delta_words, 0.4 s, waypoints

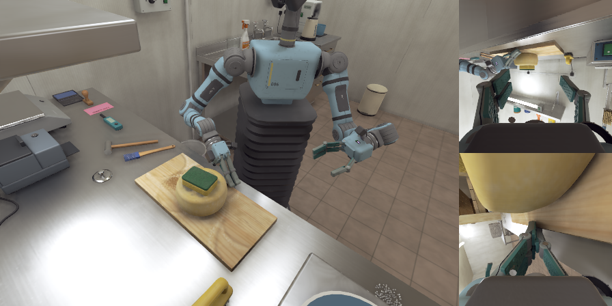R 46 609 599, 47 51 -72, -29 86 42, 0. L 343 498 596, -89 34 -30, 33 1 -95, 90. Camera 639, 3 62 78, 100 -5 0

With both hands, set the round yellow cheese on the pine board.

R left 47 down 4 near 7 tipaway 1 cw 3 tipleft 1 open 1 L left 2 near 1 tipaway 0
